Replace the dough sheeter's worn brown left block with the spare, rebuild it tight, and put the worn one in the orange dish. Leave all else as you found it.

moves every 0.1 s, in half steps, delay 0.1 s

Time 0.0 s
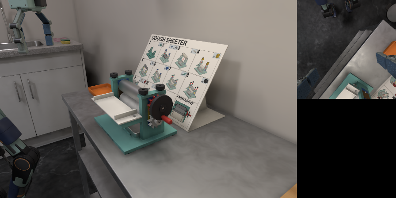C524 R409531423500600500510500599138e334418436

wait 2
B501498501
B502495503
B503493504
B504491505
B506489507
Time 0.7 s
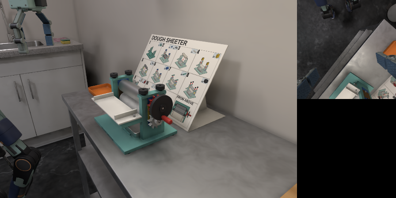C524 R410531421500600500509500600138e335418434

B507487508
B508484509
B508483510
B509481512
B510479513
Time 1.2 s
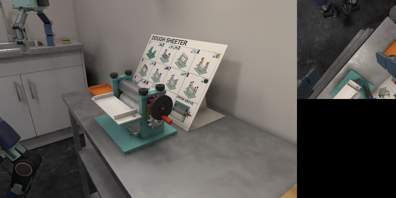C524 R414531417500600500506500600138e338418428

B511477514
B512475515
B513473516
B514472517
B515471518
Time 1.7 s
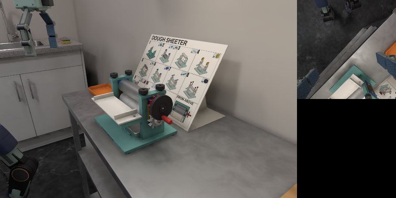C524 R421531409500600500500500600138e344418416

B515469519
B515468519
B516467520
B517466520
B518465521
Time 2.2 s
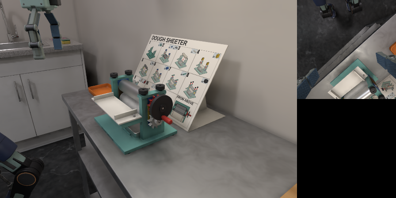C524 R430531400500600500493500600138e353418401

B518464522
B519462523
B519462523
B519461523
B519462523
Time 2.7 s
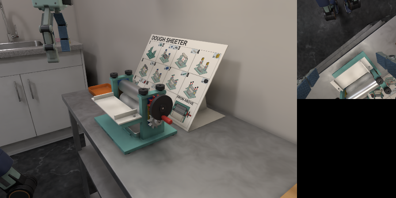C524 R443532389500600500483500599138e367418382

B520460524
B520460525
B520461524
B519462523
B520460524
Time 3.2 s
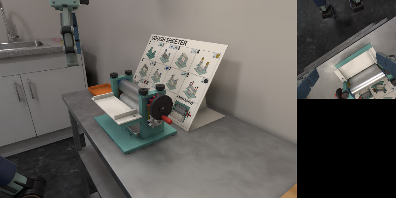C524 R455531380500600500475500597138e379418368

B520460524
B520461524
B518463523
B518462523
B518463522
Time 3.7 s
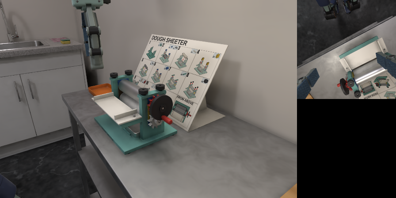C524 R469531373500600500466500594138e394418354

B518464521
B517466521
B516467520
B516468519
B516469518
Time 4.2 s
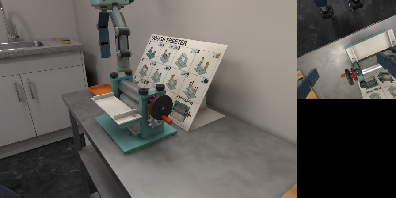C524 R482531366500600500459500591138e409418341

B515470518
B514472517
B513474516
B512475516
B511477514
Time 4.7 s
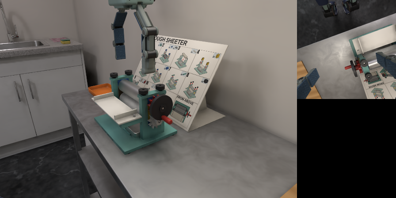C524 R493531362500600500453500588138e422418332

B510479512
B509480512
B508483511
B508485509
B507487508
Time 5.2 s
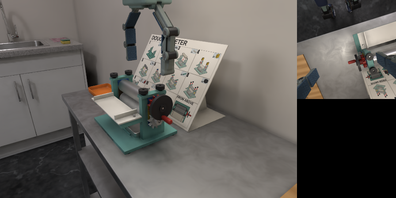C524 R501531359500600500449500586138e432418326

B505489507
B504491505
B503493504
B502495503
hold
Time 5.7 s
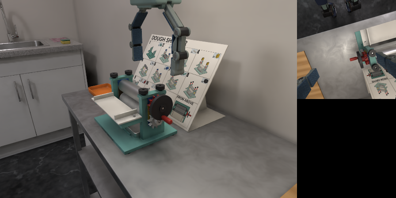C524 R505532358500600500447500585138e437418323

hold
hold
R492494514500508500460
R483490530500520500460
R470492553500548500460
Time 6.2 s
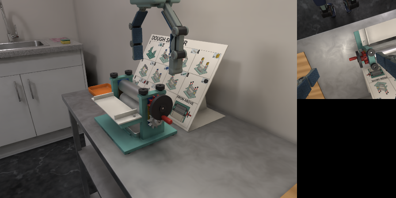C524 R504531360500600500451500587134e437418323

R462498567500576500460
R456502577500592500460
R452504582500600500460
R452508582500600500460
R453508584503602501463
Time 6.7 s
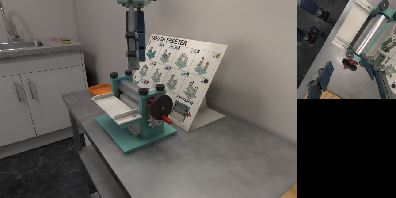C524 R492531383500600499536501593059e436419330

R455510583503600501500
R455512583502602499500
R453516584500604500500
R452518582500602500500
R457522575502596499500
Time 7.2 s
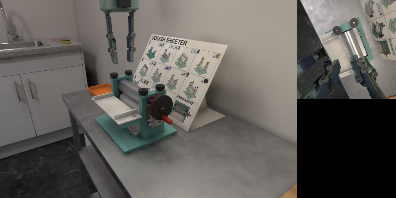C524 R481534404500600499594501533037e435422341

R460526568503586501500
R472528548503560501500
R484528529502530499500
R494516510502510499500
hold
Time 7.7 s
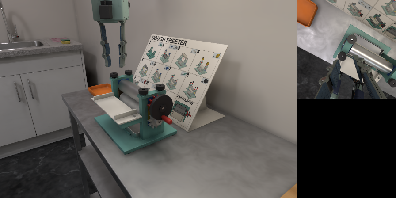C524 R474541418500600499597500478037e434427353

hold
hold
hold
R494510506
R488522511500502500500
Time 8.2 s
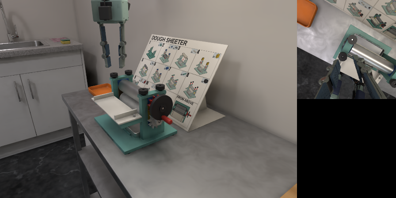C524 R473542418500600500597500477037e434428353

R490526510
R494526506
R497528502
R498528501
hold
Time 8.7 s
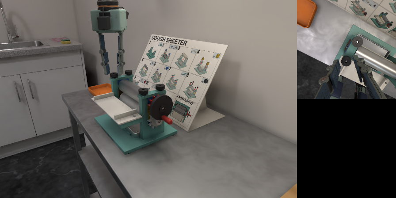C524 R472549420500600500597500477037e434430357

R500504500
hold
hold
R500500500500500500464
R500500500500496500500
R500500500500476500500
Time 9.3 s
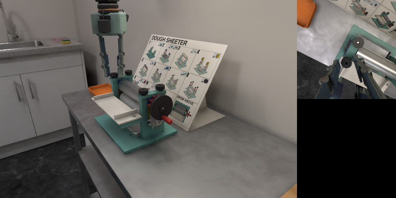C524 R472550420500600500597500477030e435430358

R500500500500452500500
R500500500500424500500
R500500500500400500500
R500500500500392500500
R500500500500392500500
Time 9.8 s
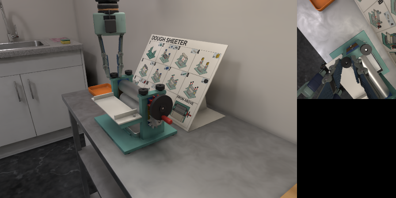C524 R472550420500600500595500532026e438430356

R500498500500392500500
R500498500500390500500
R500498500500390500500
R500498500500388500500
R500498500500390500500e531504485
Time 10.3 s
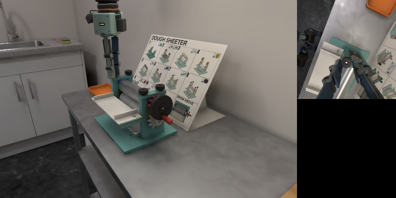C524 R472550420500600500520500598026e444431353

R500498500500390500500
R500498500500392500500
R500498500500392500500
R500498500500390500500
R500498500500392500500
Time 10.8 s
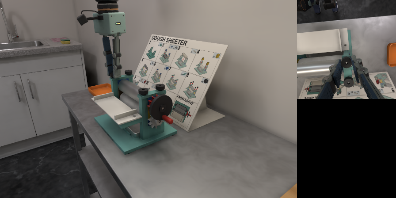C524 R472550420501600500425500566026e451432349

R500498500500390500500
R500498500500388500500
R500498500500392500500
R500498500500392500500e535514485
R500498500502390499500
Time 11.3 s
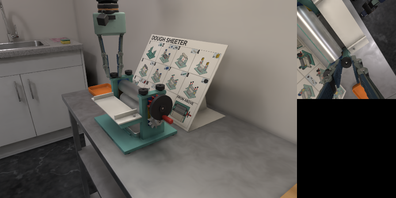C524 R472550420500600500409500459026e461435345

R500498500502392499500
R500498500502392499500
R500498500502390499500
R500498500502388499500
R500498500502396499500
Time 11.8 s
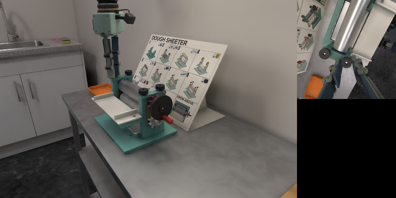C524 R472550420500600500479500402026e468439343

R501496502502436499500e526516490
R501496502503478501500
hold
hold
R501498502502502499510
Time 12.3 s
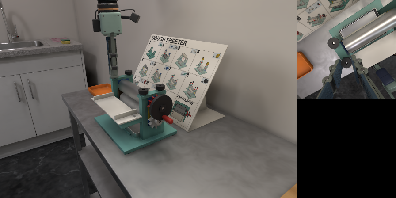C524 R472550420500600500529500404026e473442341

R501498502502506499500
R500498500501524502500
R499500498501548502500
R497502499500576500500
R497502499498600501500
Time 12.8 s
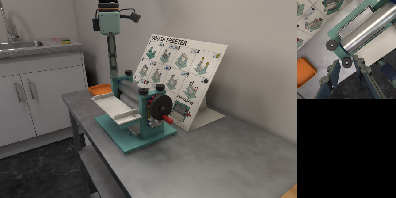C524 R472550420500600501510501401036e472441341

R500500500501608502500
R502498499500610500500
R499500498500610500500
R498500501500608500500
R500500500498610501500
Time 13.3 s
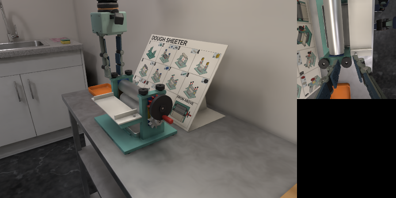C524 R472550420500600501422501438036e462435345

R500500500498610501500
R500500500500608500500e475492509
R502498499500610500500
R502500499500612500500
R500500500500610500500
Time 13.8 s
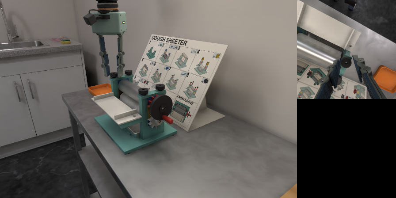C524 R472550420500600500411500546036e452432349

R498500501500610500500
R500500500500608500500
R500500500500608500500
R500500500500610500500
R500500500500610500500
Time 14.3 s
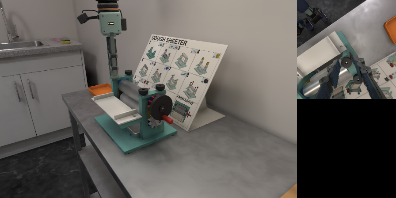C524 R472550420500600500485500599036e446431352

R500500500500610500500
R500500500500608500500
R500500500500610500500e484498509
R500500500500610500500
R502502499500608500500
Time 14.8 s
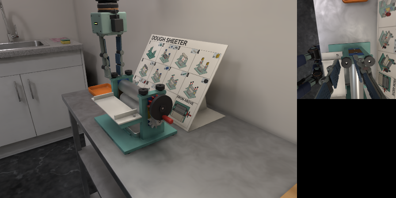C524 R472550420500600500579500562036e440430355

R500502500500610500500
R500500500500600500500
R500500500500562500500
R500500500500522500500
hold
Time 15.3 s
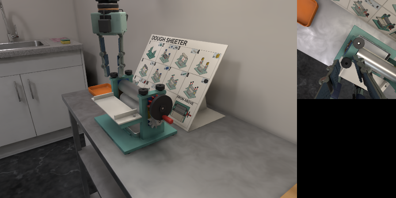C524 R472550420500600500597500477036e435430357

hold
R500500500500498500464
R500500500500494500500
R500500500500476500500
R500500500500452500500
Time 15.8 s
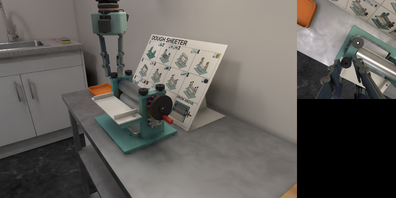C524 R472550420500600500598500478027e435430357

R500500500500424500500
R500498500500400500500
R500498500500392500500
R500498500500392500500
R500498500500392500500
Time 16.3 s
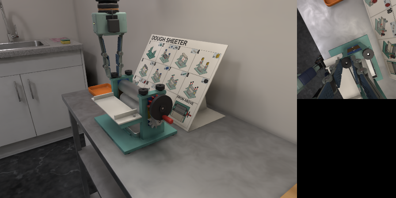C524 R472550420500600500580500560024e440430355

R500498500502392499500
R500498500502392499500
R500498500502390499500
R500498500502388499500e530504483
R500498500502390499500
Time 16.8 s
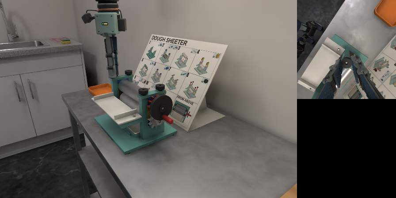C524 R472550420500600500500500600024e445431352

R500498500500392500500
R500498500500390500500
R500498500500390500500
R500498500500390500500
R500498500502390499500
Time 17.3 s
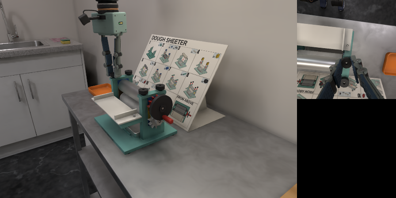C524 R472550420500600500413500550024e452432349

R500498500502390499500
R500498500500390500500
R500498500500392500500e538514486
R498498501500392500500
R498498501500392500500
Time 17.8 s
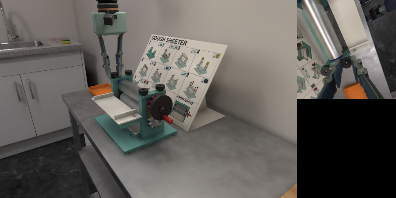C524 R472550420500600500420500440024e463436344

R498498501500392500500
R498496501502388499500
R498496501502390499500
R498496501500400500500
R500496500501438502500
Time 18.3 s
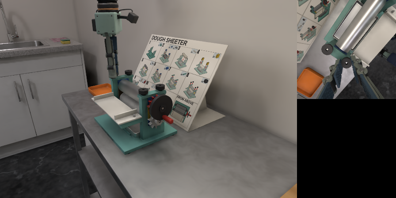C524 R472550420500600500501500400024e470440342

hold
hold
hold
R498496501500500500512
R498496501500504500500
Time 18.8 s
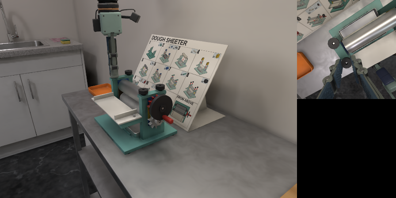C524 R472550420500600500528500404024e472442341

R498498501503524501500
R501502497500550500500
R501502497498576501500e481488506
R500500500500598500500
R500500500500608500500
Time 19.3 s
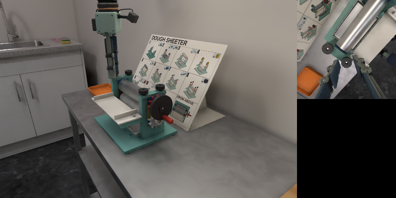C524 R472550420500600500483500402036e469439342

R500500500500608500500
R500500500500608500500
R500500500501608502500
R499500498501610502500
R500500500498608501500
